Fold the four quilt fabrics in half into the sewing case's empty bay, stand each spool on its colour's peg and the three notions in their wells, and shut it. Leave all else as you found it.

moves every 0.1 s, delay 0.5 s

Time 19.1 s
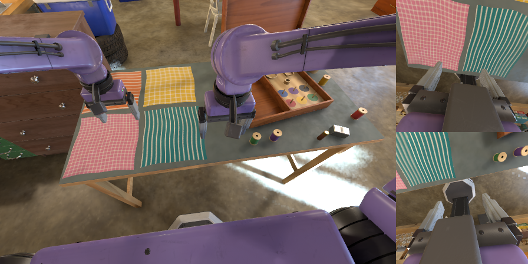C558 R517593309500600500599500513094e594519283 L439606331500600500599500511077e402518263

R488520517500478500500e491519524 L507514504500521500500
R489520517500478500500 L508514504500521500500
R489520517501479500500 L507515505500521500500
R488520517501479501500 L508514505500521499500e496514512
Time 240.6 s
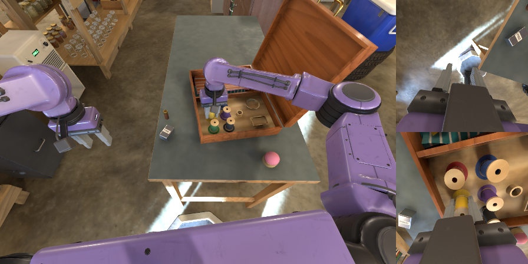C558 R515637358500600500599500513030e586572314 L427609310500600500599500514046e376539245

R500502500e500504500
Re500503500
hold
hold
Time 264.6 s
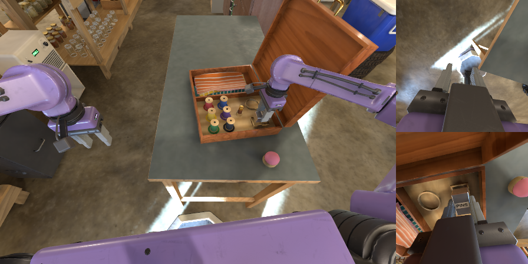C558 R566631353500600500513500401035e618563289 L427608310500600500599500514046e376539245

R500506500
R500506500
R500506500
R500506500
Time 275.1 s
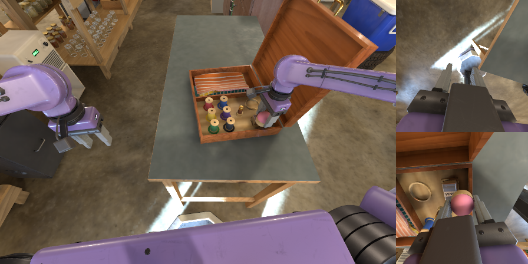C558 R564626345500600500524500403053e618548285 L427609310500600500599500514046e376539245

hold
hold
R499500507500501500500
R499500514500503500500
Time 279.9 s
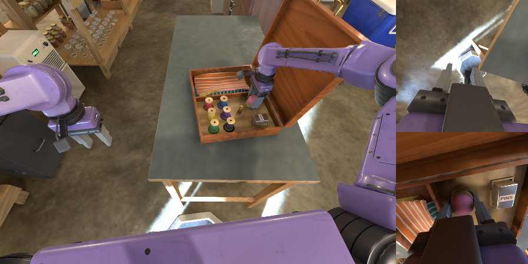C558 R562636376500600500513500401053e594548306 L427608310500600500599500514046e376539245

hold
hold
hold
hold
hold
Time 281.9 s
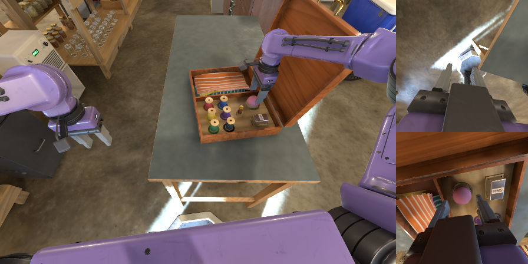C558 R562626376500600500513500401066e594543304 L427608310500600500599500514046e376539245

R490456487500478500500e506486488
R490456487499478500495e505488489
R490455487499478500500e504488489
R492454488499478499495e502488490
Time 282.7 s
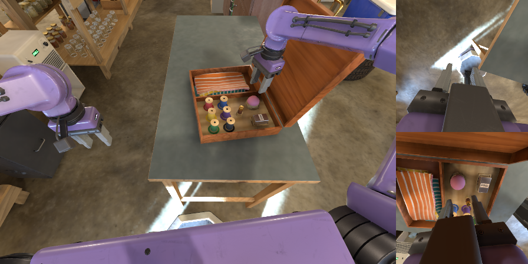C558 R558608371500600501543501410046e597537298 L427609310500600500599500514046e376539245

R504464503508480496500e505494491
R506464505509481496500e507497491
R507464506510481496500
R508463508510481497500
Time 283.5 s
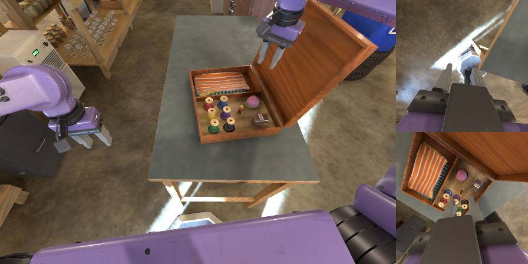C558 R557581369503599510580503439032e599531292 L427609310500600500599500514046e376539245

R508462508510481496500
R508463508510480496500
R508464508510481496500
R508466508510481497500
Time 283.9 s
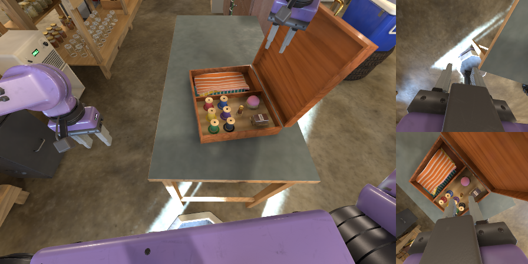C558 R559569371503598521591506459032e601529289 L427608310500600500599500514046e376539245

R507468508510481497500
R508470508509481497500
R511472508509483497500
R521474509509488498500e507506499
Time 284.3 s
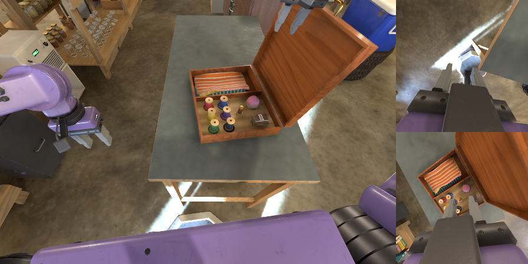C558 R562557374502594533598505480032e603529287 L427609310500600500599500514046e376539245

R531476511508494499500e509508498
R535482511507498500500
R531489509505500500500
R520495506
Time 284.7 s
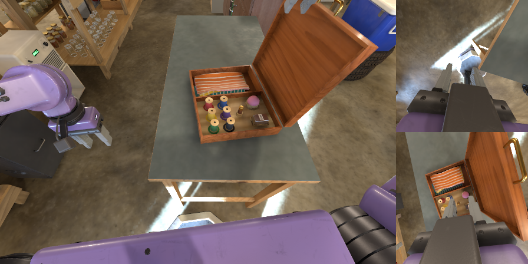C558 R564546376497590543600503502032e604530286 L427609310500600500599500514046e376539245

R510498503502500500500
hold
hold
hold
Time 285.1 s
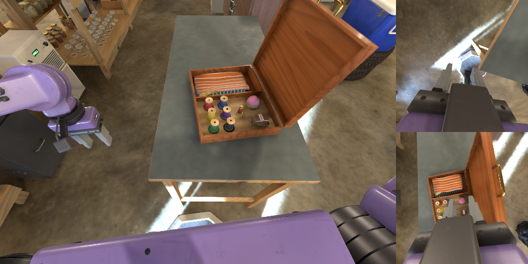C558 R573538380493586550599500513032e607532285 L427609310500600500599500514046e376539245

R506500501
R513500503
R522501506
R529501508
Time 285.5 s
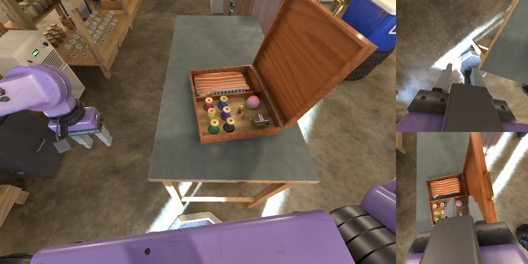C558 R578537381493585553599500513032e608533285 L427609310500600500599500514046e376539245

R534501510
R536501511
R535503511
R533505512
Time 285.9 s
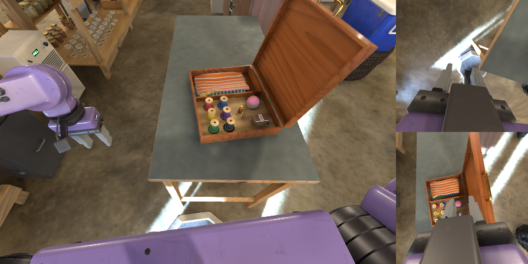C558 R580537382493585553599500513032e609533285 L427609310500600500599500514046e376539245

R526508511500501500500
R518509510
R509507506e500506505
hold
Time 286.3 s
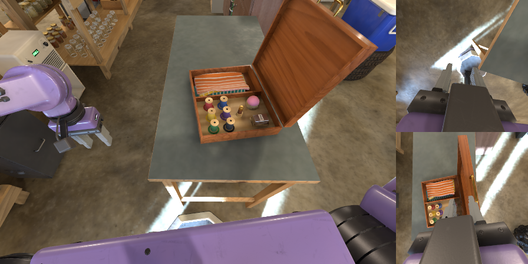C558 R591537385493585553599500513032e609534285 L427609310500600500599500514046e376539245

hold
R500500500
hold
hold
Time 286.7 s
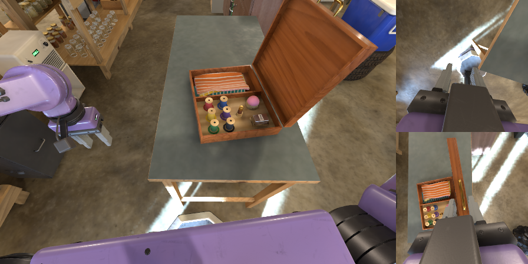C558 R599540388493585553599500513032e608535287 L427609310500600500599500514046e376539245

R499502501502500500500
R498505502503499500500
R497508504504499500500
R497511506504499500500
R497513507
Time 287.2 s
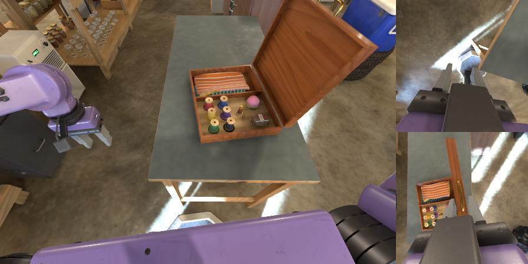C558 R599540389493585553599500512032e609536288 L427609310500600500599500514046e376539245

R498514508
R498514509
R499513509
R499511508
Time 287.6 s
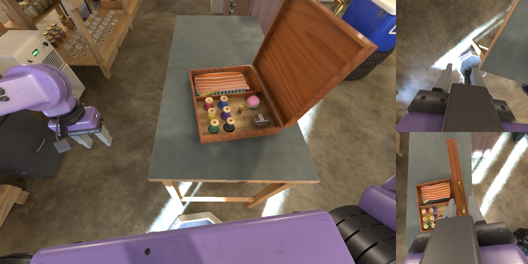C558 R599542390493583555599500513032e610537287 L427609310500600500599500514046e376539245

R499508506
hold
hold
hold
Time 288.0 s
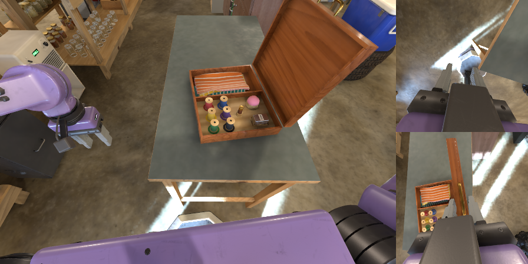C558 R598547392493582557599499513032e611539287 L427609310500600500599500514046e376539245

R500500500
hold
hold
R500500500500501501496
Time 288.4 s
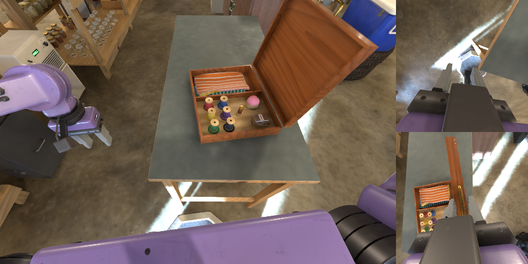C558 R598549394493582557599499513032e611540288 L427609310500600500599500514046e376539245

hold
R500500500500501501496
hold
R500500500500500500496
hold
R500500500500500500496
hold
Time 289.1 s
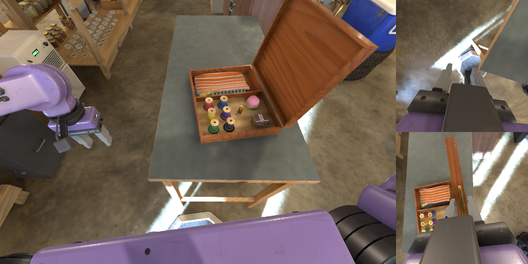C558 R598549394493582557599500513024e611540288 L427609310500600500599500514046e376539245

R500500500500500500496
hold
R500500500500500500497
hold
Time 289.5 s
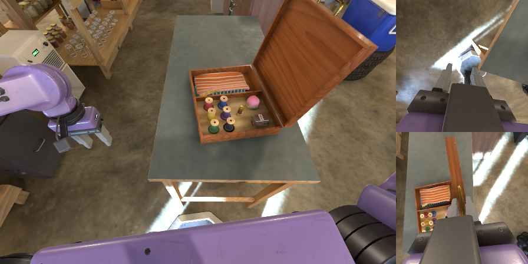C558 R598549394492582557599500513016e611540288 L427609310500600500599500514046e376539245

R500500500500500500497
hold
R499499500
R494498499501500499500
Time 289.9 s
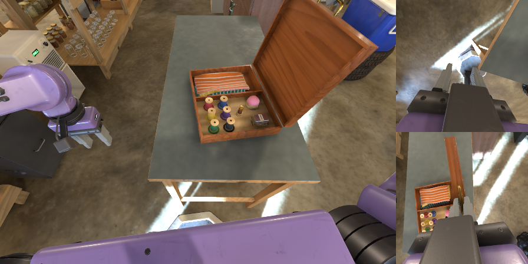C558 R598549394492582557599500513008e611540288 L427609310500600500599500514046e376539245

R487497498501500497500
R477495496501500495500
R468494495501500494500
R463494494501500493500
R461495494501500493500e493493501
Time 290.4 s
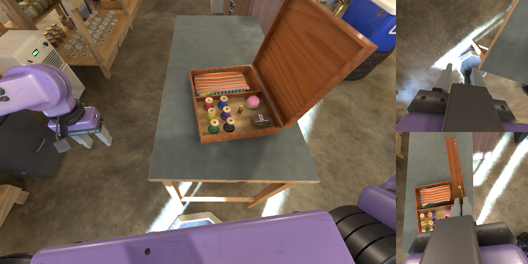C558 R598549394492582557599500513008e611540288 L427609310500600500599500514046e376539245

R462497494501500493500
R462498494501500493500
R461499494501500494500
R461501494501500494500
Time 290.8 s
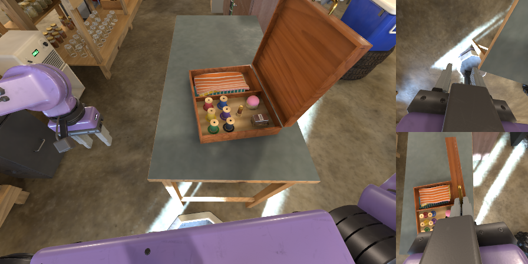C558 R591548393497582558599495513008e610539287 L427609310500600500599500514046e375539245

R461502494501500494500
R462503494501500493500e486491506
R462505495501500493500
R463506495501500494500
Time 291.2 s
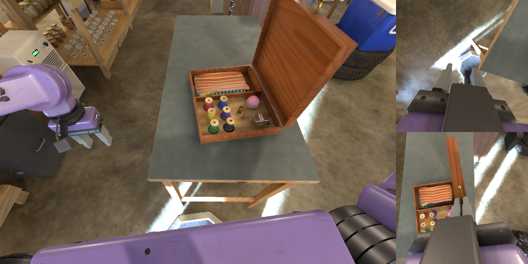C558 R580547392504581558598486513008e607536288 L427609310500600500599500514046e375539245

R463507495501500494500
R463508495501500494500
R464510495501500493500
R465511495501500493500e480493507
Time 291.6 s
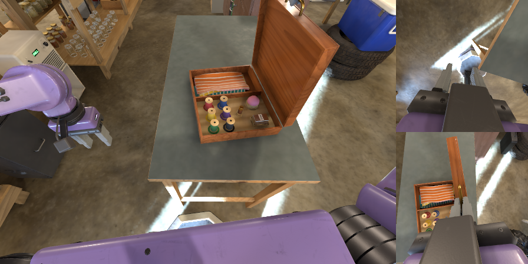C558 R568548390510580559597479513008e603532289 L427609310500600500599500514046e376539245

R471510496501500495500e483495507
R477508497501500496500e487497506
hold
R493502499
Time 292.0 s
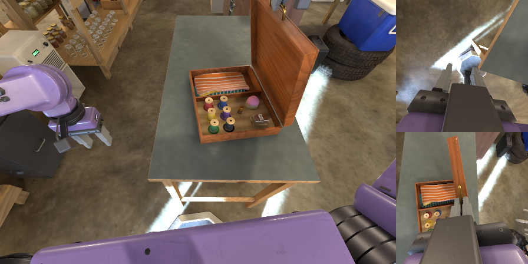C558 R556550389516578560595471513008e598529291 L427609310500600500599500514046e376539245

hold
hold
R499500500
hold
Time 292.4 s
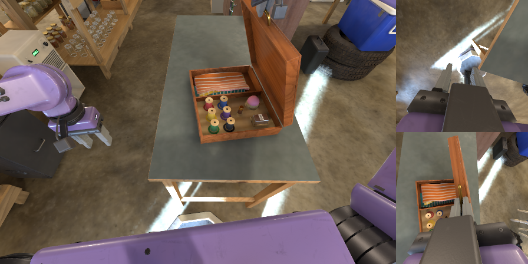C558 R547553387521577561593465513008e592527293 L427609310500600500599500514046e376539245

R496501500500501500500
R490504499500501498500
R481508498501501497500
R473513497501501495500
R467516497501501494500
R465519496501501493500e472497509
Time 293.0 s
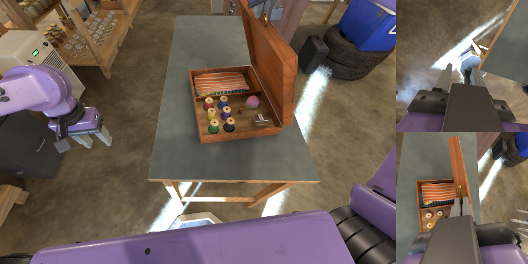C558 R546553387521577561593464513008e591527294 L427609310500600500599500514046e376539245

R465521496501501493500e471499510
R466522497502501493500
R467523497502501493500
R468524497502501493500
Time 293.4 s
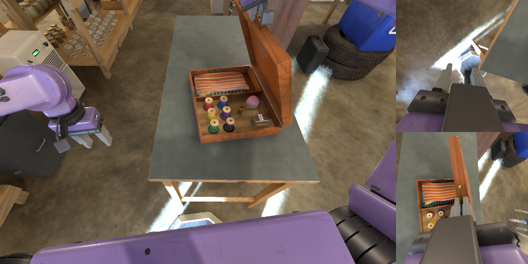C558 R541555387523576561591462512008e587526295 L427609310500600500599500514046e376539246

R469526497502501493500
R470527497502500493500e468505509
R471528498502500493500e468507509
R472529498502500493500e468509509
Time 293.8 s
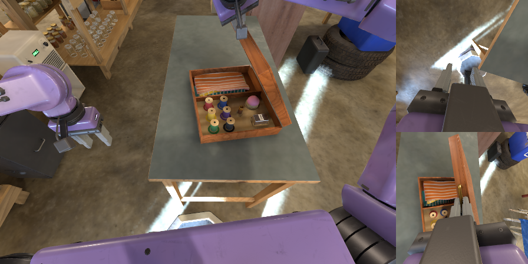C558 R530562385530573561588454512008e578525298 L427609310500600500599500514046e376539246

R473530498502501492500e466510508
R474531498502501492500e466512508
R475533498502501493500
R477533499502500493500
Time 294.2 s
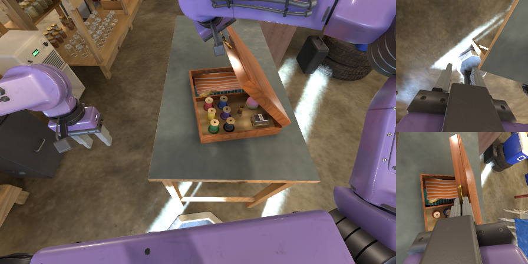C557 R520570384536570562584446511008e568525301 L427609310500600500599500514046e376539246

R478534499502500493500
R480534499503500493500
R481536499502500493500e469522505
R482536500502500493500e471524505
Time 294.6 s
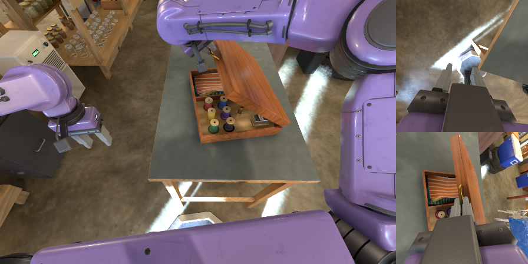C557 R511579383542565563578439511008e557528304 L427609310500600500599500514046e376539246

R483537500502501493500e471527505
R485537500502501493500e471528504
R486538500503500493500e472529503
R488539501503500493500
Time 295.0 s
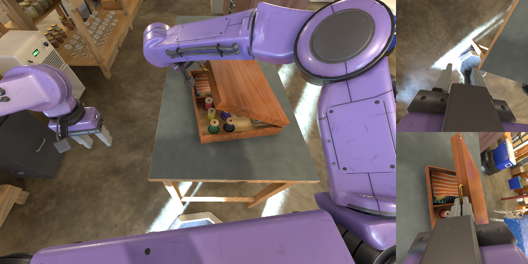C557 R504590382548561564573432510008e546533305 L427609310500600500599500514046e376539246

R489539501503500493500e476535503
R491539501503500493500e482541506
R493535501502500494500e487541507
R495529501502500495500e492536506
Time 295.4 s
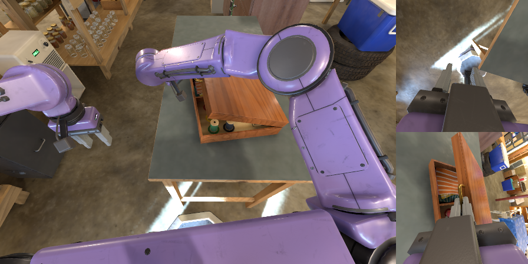C557 R499600381552556564567427510008e537541307 L427608310500600500599500514046e376539246

R497520501502500496500e495524502
Re498515502
hold
hold
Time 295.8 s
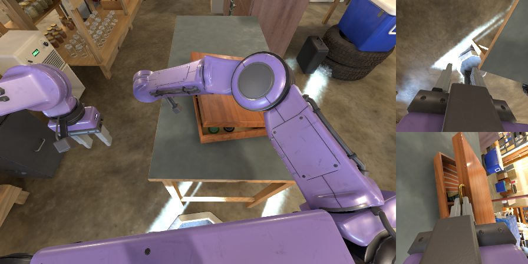C557 R494614380557550565560420509008e529552308 L427608310500600500599500514046e376539246

R500500502
hold
hold
hold
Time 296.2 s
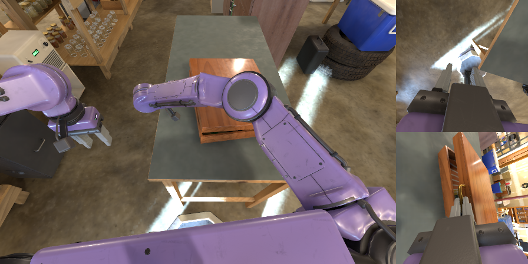C558 R493622380560546565555417508008e527561309 L427608310500600500599500514046e376539245

R500500502
R500502502
R500503503
R500504503502500500500
R500505503
R500505503e499507501
R500505504502500500500e500510502
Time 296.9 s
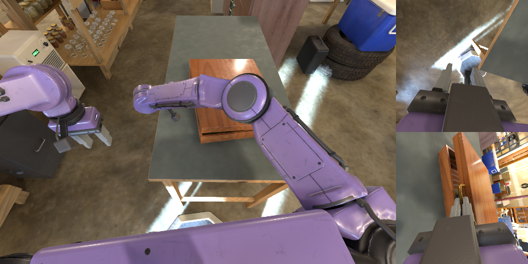C557 R492623380560546565555417508008e527562309 L427609310500600500599500514046e376539246

R501505504502500499500e502510502
R501505504e501510502
R501505504
R501506504502501499500
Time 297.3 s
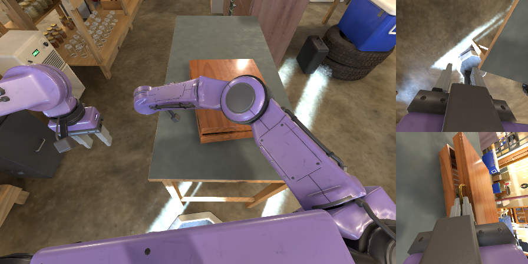C557 R492624380560546565555417508008e527563309 L427609310500600500599500514046e376539246

R501505504
R501505504
R501506504502500499500
R501506504
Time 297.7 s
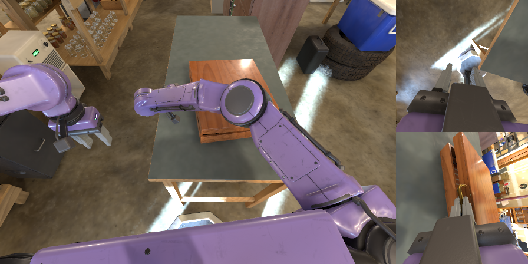C557 R492626380561545566554416508008e527566310 L427608310500600500599500514046e376539246

R501506504
R501505504
R501505504503500500500e499509501
R501505504503500499500e500511501
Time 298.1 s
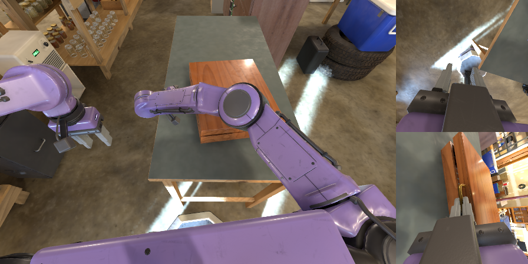C557 R492628380561544566553415508008e526568309 L427609310500600500599500514046e376539246

R501505504e501513501
R500501501500500500500e500498500 Le500499500
R500501501499500501500
hold
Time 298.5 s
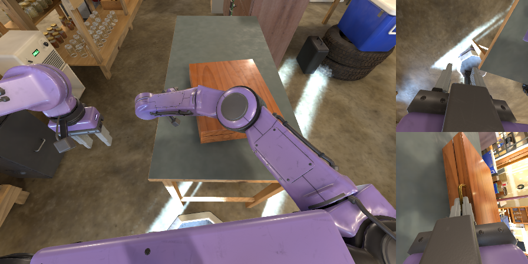C557 R492630380562543566552415508008e525570309 L427609310500600500599500514046e376539246

hold
hold
hold
R500500501500500500500
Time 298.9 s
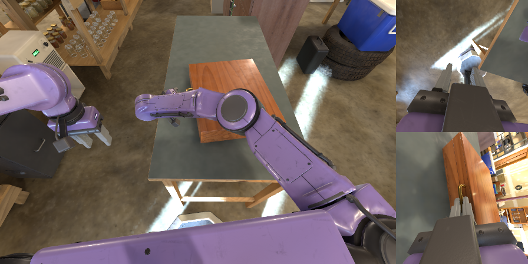C557 R492630381562542566550414507008e525572309 L427608310500600500599500514046e376539246

hold
hold
hold
R500500501500500500511
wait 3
R500500499
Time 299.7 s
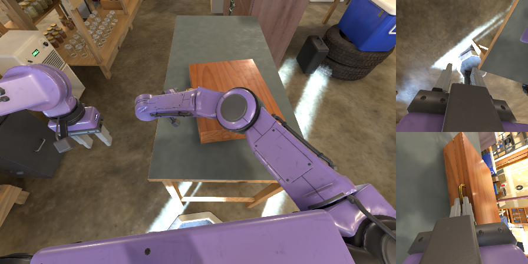C558 R492630380562542566551414508008e525571309 L427609310500600500599500514046e376539246

hold
hold
hold
R495496494500500501500e500500501
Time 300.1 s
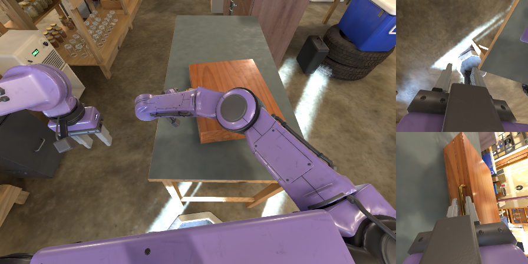C558 R492630380562542566551414508019e525571308 L427609310500600500599500514046e376539245

R489492487e500499500
R484488482e498497498
R483487481e495497497
R488490486500501500500e493497496
Re496500498
R498499497
hold
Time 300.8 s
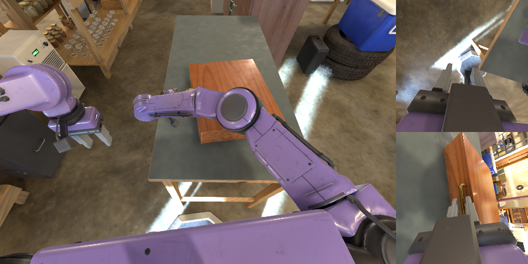C558 R490630378562543566551414508019e525571308 L427609310500600500599500514046e376539245

hold
hold
R497492497500499500540
R495483493500499500540
